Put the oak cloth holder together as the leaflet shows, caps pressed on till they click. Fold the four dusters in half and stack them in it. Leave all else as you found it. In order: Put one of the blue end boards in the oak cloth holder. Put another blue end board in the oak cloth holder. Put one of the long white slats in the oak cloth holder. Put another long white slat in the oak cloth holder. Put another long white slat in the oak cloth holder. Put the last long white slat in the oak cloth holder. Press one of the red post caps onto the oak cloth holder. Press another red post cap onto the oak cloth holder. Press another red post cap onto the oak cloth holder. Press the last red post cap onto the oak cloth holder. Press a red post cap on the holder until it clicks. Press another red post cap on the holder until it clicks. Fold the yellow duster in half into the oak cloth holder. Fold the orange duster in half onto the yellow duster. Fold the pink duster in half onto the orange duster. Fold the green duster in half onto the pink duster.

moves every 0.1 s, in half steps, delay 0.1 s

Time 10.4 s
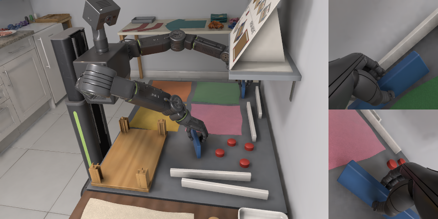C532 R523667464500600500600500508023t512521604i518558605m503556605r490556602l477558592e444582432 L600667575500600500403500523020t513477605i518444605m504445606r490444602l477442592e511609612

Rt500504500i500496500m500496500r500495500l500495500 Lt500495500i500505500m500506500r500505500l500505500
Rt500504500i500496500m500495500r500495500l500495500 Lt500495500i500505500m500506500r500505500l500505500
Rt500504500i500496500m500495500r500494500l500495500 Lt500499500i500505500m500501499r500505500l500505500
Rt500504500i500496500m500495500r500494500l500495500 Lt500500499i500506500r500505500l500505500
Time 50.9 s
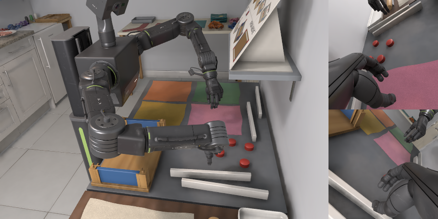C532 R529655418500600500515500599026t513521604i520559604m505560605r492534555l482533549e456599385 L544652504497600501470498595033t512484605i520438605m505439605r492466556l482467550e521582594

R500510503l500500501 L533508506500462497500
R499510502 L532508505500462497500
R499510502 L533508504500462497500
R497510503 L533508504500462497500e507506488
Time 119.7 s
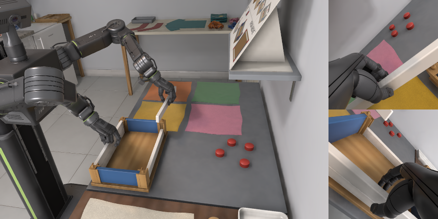C532 R435660455499600497598500479034t512516604i520562606m506563605r492534555l482533550e416570402 L494646505500600499402501521009t513473605i521453606m505451605r492464547l482465543e436581574

R502438481504494498500t500489500i500511500m499511500
R506442464503486500500t500489500i500511500m500511500
R508458445503476500500t500492500
R511476432502468501500e422508393
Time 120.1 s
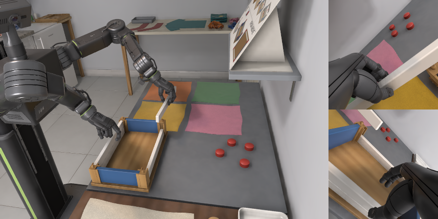C532 R436651451500600499599500485053t512506605i520573606m505573605r492534555l482533550e410563396 L494646505500600499402501521009t513473605i521453606m505451605r492464547l482465543e436581574

R509484425500464500500e413538381
R510488421500464500500e405556382
R511490419501464498500e399562396
R512492418501464498500e396564412
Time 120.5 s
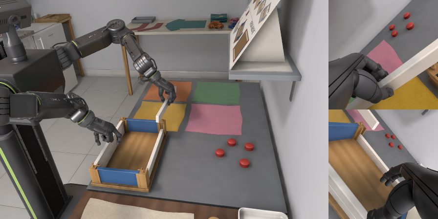C532 R439648438500600500600500507057t512504605i520574606m506574605r492534555l482533550e394567376 L494646505500600499402501521009t513473605i521453606m505451605r492464547l482465543e436581574

R512494418498464499500e401562428
R515494414498464499500e405562442
R517494411498464499500e415560455
R518494407500464500500e424554467
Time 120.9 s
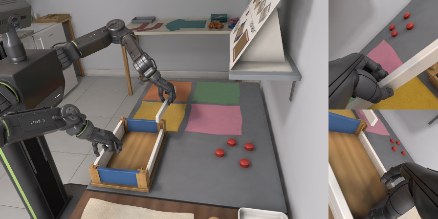C532 R441647423500600500596500529057t512504605i520574606m506574605r492534555l482533550e375578361 L494646505500600499402501521009t513473605i521453606m505451605r492464547l482465543e436581574

R520494405498464499500e439550477
R521496404498464499500e457540486
R522496402498464499500
R522498402498464499500
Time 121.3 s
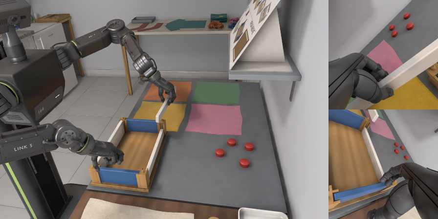C532 R445646408500600500588500547057t512504605i520574606m506574605r492534555l482533550e363588356 L494646505501600499402501521009t513473605i521453606m505451605r492464547l482465543e436581574

R521498404498464499500
R519498410500466500500
R518498420500470500500
R514496437500476497500
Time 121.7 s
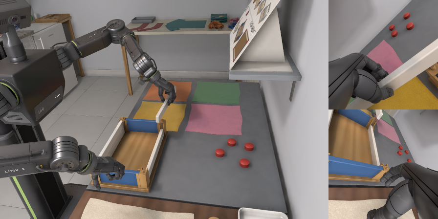C532 R449646388500600500575500567057t512504605i520574606m506574605r492534555l482533550e361590355 L494646505501600499402501521009t513473605i521453606m505451605r492464547l482465543e436581574

R511498455500482497500
R505498471498490499500
hold
hold
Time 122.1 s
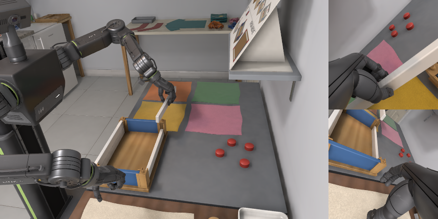C532 R451646380500600501567499574057t512504605i520574606m506574605r492534555l482533550e364591356 L494646505501600500402501521009t513473605i521453606m505451605r492464547l482465543e436581574

hold
hold
L494498488500500503500
L491498472
L488498452501498506500
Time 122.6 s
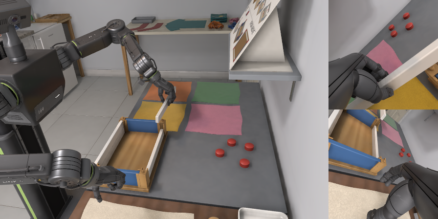C532 R451646380500600500567500574057t512504605i520574606m506574605r492534555l482533550e364591356 L494646504500600500402500521009t513473605i521453606m505451605r492464547l482465543e436581574

L486498438502496507500
L484498428502496510500
L482498427502498510500e528490430
L480498425502498510500e526490426
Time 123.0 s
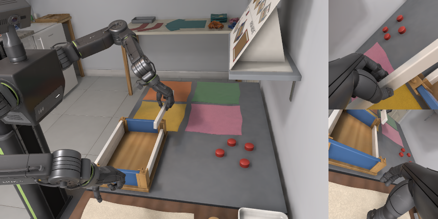C532 R451646380500600500567500574057t512504605i520574606m506574605r492534555l482533550e364591356 L492646494496600501402496519009t513473605i521453606m505451605r492464547l482465543e440580565

L482498427501498508500e522492428
L482498427501496508500
L481498428502496510500
L482498427502498510500
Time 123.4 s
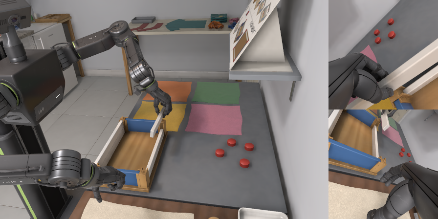C532 R451646379500600500567500574057t512504605i520574606m506574605r492534555l482533550e364591356 L488646478489599502402489517009t513473605i521453606m505451605r492464547l482465543e444578553

L482498427501498508500
L482498427501498508500
L481500428501496508500e506504423
L481498428504496508500
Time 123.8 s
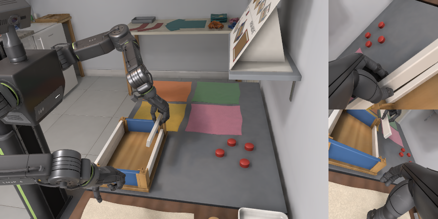C532 R451646379500600500567500574057t512504605i520574606m506574605r492534555l482533550e364591356 L485646465483598504403482515009t513473605i521453606m505451605r492464547l482465543e447579540

L482498427502498507500
L482500429501498508500
L485506436501498508500
L488512454501498508500
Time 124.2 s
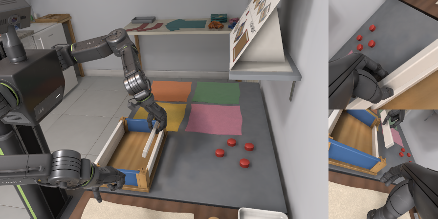C532 R451646379500600500567500574057t512504605i520574606m506574605r492534555l482533550e364591356 L482646451477597505404476513009t513473605i521453606m505451605r492464547l482465543e447580526

L493516474501498506500
L496518489499500504500
L498516496500500503500
L500512500
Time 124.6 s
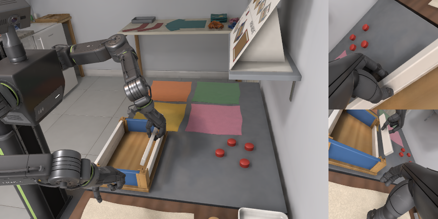C532 R451646379500600500567500574057t512504605i520574606m506574605r492534555l482533550e364591356 L480650446473596506405472512009t513473605i521453606m505451605r492464547l482465543e446584518

L500508500
L499504502
hold
hold
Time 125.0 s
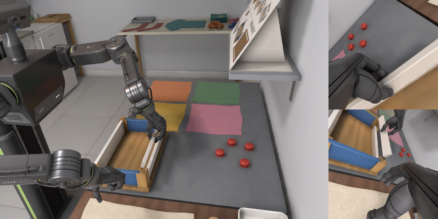C532 R451646379500600500567500574057t512504605i520574606m506574605r492534555l482533550e364591356 L481651446472596506405472512009t513473605i521453606m505451605r492464547l482465543e446585517

hold
hold
hold
L499496504
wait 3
L497500503499500502500
L497502503
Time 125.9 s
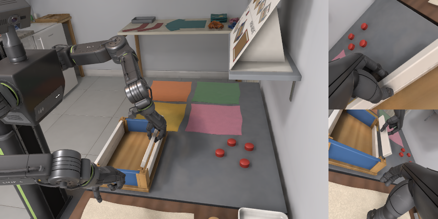C532 R451646379500600500567500574057t512504605i520574606m506574605r492534555l482533550e364591356 L481651446472596506405472512009t513473605i521453606m505451605r492464547l482465543e446585518

L499504502500500503500
L499504502
L497506500
L496506502500500503500
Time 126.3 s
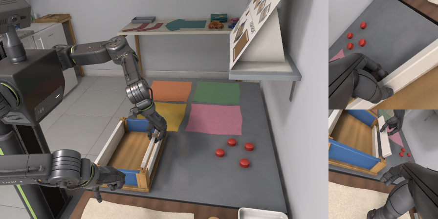C532 R451646379500600500567500574057t512504605i520574606m506574605r492534555l482533550e364591356 L481652446471595506405470512009t513473605i521453606m505451605r492464547l482465543e446586517

L497506503
L499504502
L500502503
L502500501
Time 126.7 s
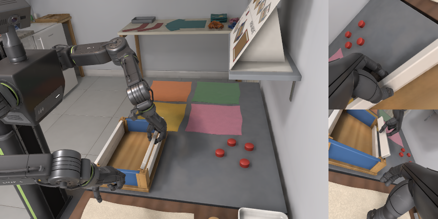C532 R451646379500600500567500574057t512504605i520574606m506574605r492534555l482533550e364591356 L480653446470595506406469512009t513473605i521453606m505451605r492464547l482465543e446587517

hold
L502500501
L502500501
L503498503
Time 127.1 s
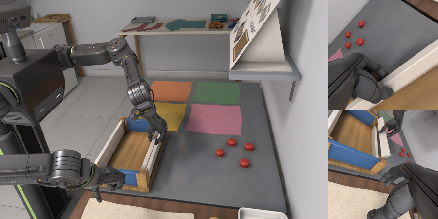C532 R451646379500600500567500574057t512504605i520574606m506574605r492534555l482533550e364591356 L481654446470595506406469512009t513473605i521453606m505451605r492464547l482465543e446588517

L502498501
L502498501
hold
L500498503
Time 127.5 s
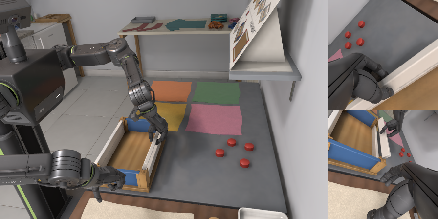C532 R451646379500600500567500574057t512504605i520574606m506574605r492534555l482533550e364591356 L482654446470595506406469512009t513473605i521453606m505451605r492464547l482465543e446588516

hold
hold
hold
L497498503500500497500
L496498502498500496500
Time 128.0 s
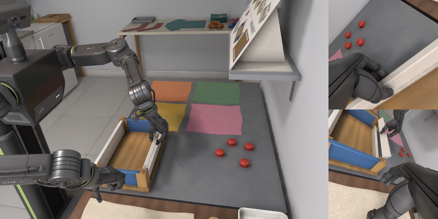C532 R451646379500600500567500574057t512504605i520574606m506574605r492534555l482533550e364591356 L482654446470595506406469512009t513473605i521453606m505451605r492464547l482465543e446588516

L496500502498500493500e498490499
L493500502498500490500e499488502
L493500502499500489500
L495498503499500489500
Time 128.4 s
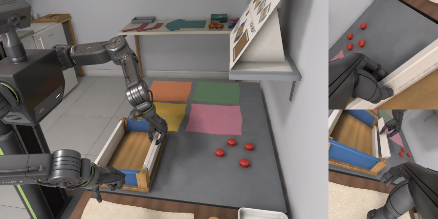C532 R451646379500600500567500574057t512504605i520574606m506574605r492534555l482533550e364591356 L481654446474596505404474512009t513473605i521453606m505451605r492464547l482465543e446586517

L495498503499500489500
L495500503497500488500
L495500503496500489500
L495500503496500489500
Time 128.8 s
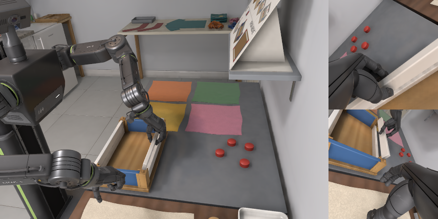C532 R451646379500600500567500574057t512504605i520574606m506574605r492534555l482533550e364591356 L481654446482598504403481513009t513473605i521453606m505451605r492464547l482465543e446585518

L495500503499500489500
L493500502499500489500
L493500502499500489500
L493500502496502489500
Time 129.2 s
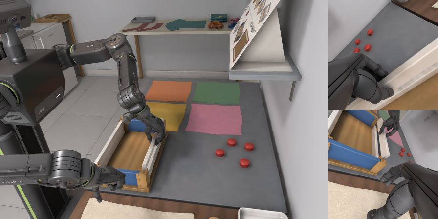C532 R451646379500600500567500574057t512504605i520574606m506574605r492534555l482533550e364591356 L481655446489599503402488513009t513473605i521453606m505451605r492464547l482465543e446584519

L493502502496502489500
L493502502499500489500
L493504502499500489500
L493504502499500489500
